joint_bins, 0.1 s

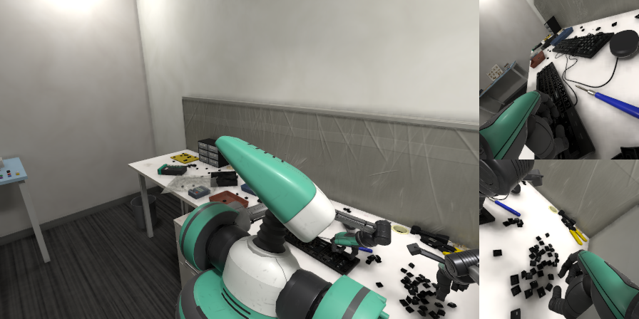R joints 142 79 -122 120 74 -57 38, 550 -288 88, 1 1 -100, 99 14 1, 10, tips 18 29 107, 17 65 108, 7 43 74, -10 40 66, -22 39 59. L joints 114 -6 -110 60 84 -115 149, 576 17 21, 1 13 -99, -3 -99 -13, 7, tips 18 -31 105, 18 -64 107, 7 -43 72, -10 -41 64, -22 -40 57. Torso joints 108. Base. Camera -255 -308 702, 64 70 -33, 74 -68 -1

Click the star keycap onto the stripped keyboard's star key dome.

128 128 128 128 128 128 128 26 128 128 128 128 128 128 128 128 128 128 128 128 128 128 128 129 129 129 129 128 127 128 28 128 129 129 128 128 128 128 128 128 128 128 128 128 128 128 128 128 128 128
